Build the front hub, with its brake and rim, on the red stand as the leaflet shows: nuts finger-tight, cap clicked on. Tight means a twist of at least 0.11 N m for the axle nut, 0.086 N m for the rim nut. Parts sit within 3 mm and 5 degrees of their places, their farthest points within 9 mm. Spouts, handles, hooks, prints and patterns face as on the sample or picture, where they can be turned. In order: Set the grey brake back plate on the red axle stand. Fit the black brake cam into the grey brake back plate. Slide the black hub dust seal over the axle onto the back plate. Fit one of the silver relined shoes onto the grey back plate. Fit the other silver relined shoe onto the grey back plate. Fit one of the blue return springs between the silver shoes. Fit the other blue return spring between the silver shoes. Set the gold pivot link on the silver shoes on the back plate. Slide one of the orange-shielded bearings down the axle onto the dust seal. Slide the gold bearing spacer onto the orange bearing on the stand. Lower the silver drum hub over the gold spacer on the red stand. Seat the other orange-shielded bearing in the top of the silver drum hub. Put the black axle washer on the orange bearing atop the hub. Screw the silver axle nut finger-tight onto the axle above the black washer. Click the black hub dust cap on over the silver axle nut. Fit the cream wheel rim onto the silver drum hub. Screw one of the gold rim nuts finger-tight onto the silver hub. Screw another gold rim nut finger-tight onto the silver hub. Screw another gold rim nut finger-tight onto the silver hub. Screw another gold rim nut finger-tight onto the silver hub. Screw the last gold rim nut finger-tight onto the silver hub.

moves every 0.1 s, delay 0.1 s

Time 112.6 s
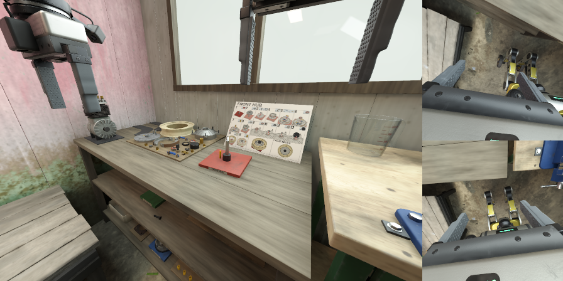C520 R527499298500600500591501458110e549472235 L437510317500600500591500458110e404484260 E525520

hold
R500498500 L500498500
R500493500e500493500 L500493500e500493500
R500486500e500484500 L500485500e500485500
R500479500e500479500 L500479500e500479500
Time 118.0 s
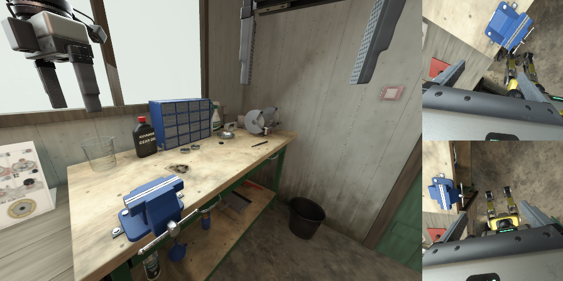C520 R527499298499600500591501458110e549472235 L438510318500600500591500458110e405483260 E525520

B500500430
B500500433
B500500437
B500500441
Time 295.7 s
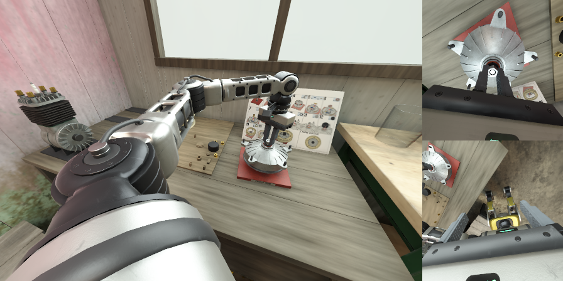C535 R562494271500600501551501414110e545467207 L557581363500600500452500587018e486532351 E560535

L499500500500502501500
hold
hold
L499500500500500500510
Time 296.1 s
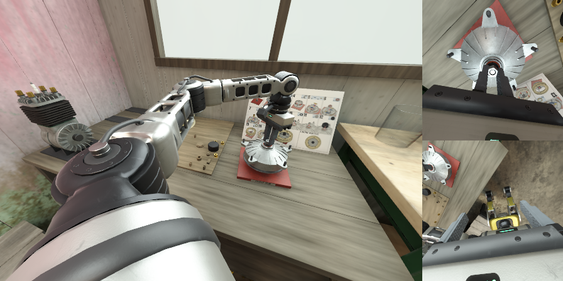C535 R562494271500600501551501414110e545467207 L557581363500600500462500593018e486533351 E560535

L499500500500500500509
L500500500500496500500
L501500500500476501500e500496499
L501500500500455500500
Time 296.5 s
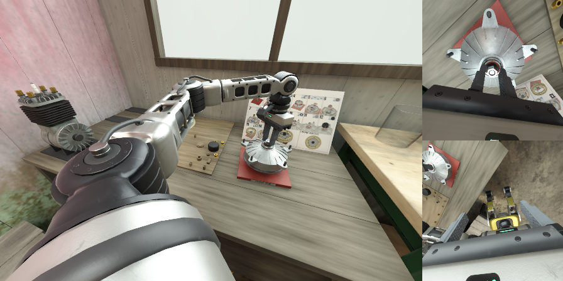C535 R562494271500600501551501414110e545467207 L557581363500600500457500590027e486533351 E560535

L500499500500445500500
L500500500500443500500
L500501500500443500500
L500501500500443500500e500499500
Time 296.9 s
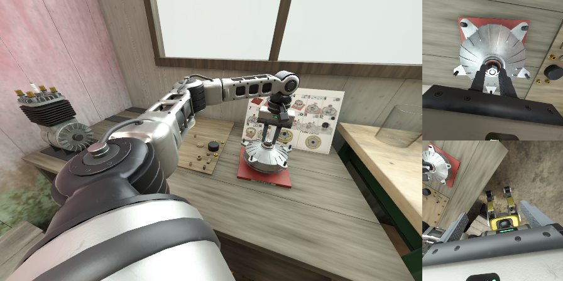C535 R562494271500600501551501414110e545467207 L557581363500600500405500532027e486532351 E560535

L500500500500443500500
L500499500500443499500
L500500500500443500500e500499500
Re500501500 L500500500500442500500
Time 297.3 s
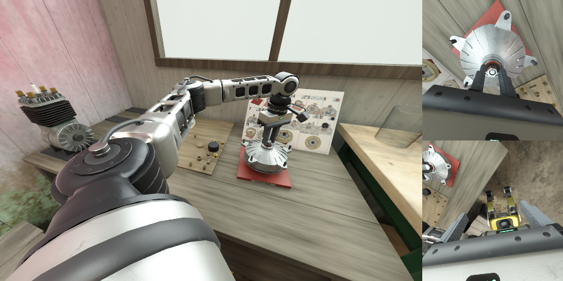C535 R562494271500600501551501414110e545467207 L557581363500600500412500452027e486533351 E560535

L500500499500442500500e501498500
Re500503501 L500500500500443500500
L500499500500443499500e499497500
L500501500500443499500
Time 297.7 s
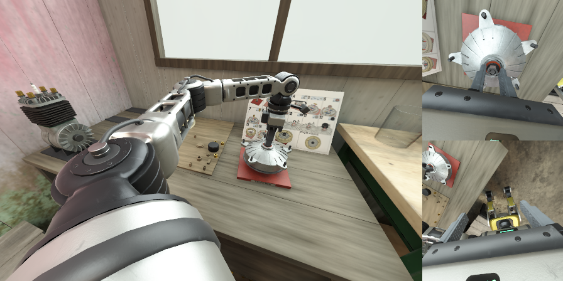C535 R562494271500600501551501414110e545466207 L557581363500600501478500403027e486532351 E560534

L500500500500443500500
L500500500499443500500
L500500500500443500500e500499500
Re500500500 L499500500500443500500
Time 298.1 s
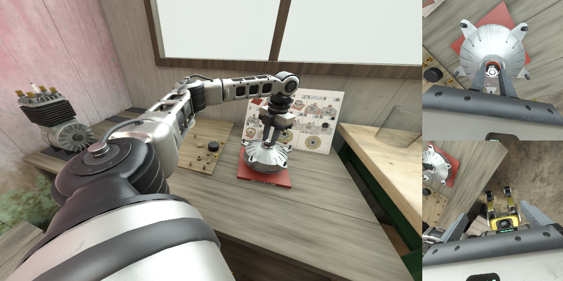C535 R562494271500600500551501414110e545467207 L557581363500600500557500418027e486532351 E560535

L500500500500443499500e499498500
L500500500500446499500
L500499500500466500500
L500500500500487500500
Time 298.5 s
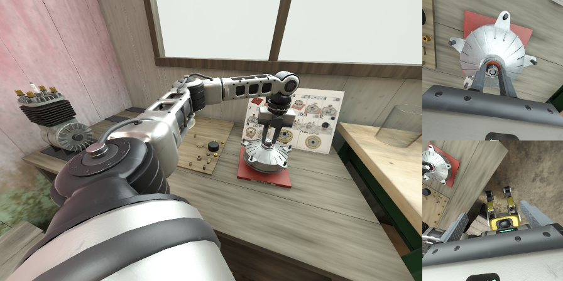C535 R562494271500600501551501414110e545467207 L557581363500600500598500482027e486531351 E560535

hold
L500500500500500500473
hold
hold
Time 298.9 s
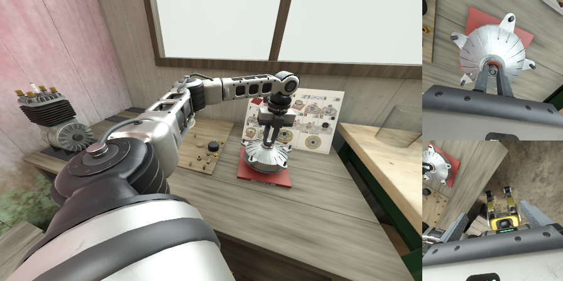C535 R562494271500600501551501414110e545467207 L557581363500600501599500487018e486531351 E560535

hold
L500500500500504500500
L500500500500521500500
L500500500500540500500
L500500500500550500500e500498500
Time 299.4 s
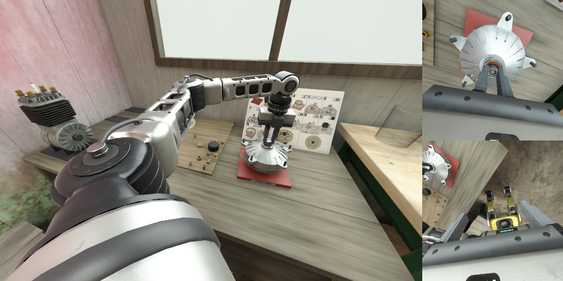C535 R562494271500600501551501414110e545467207 L557581363500600501597500475018e486531351 E560535

L500500500500552501500
L500500500500552501500
L500500500500552500500
L500500500500552500500
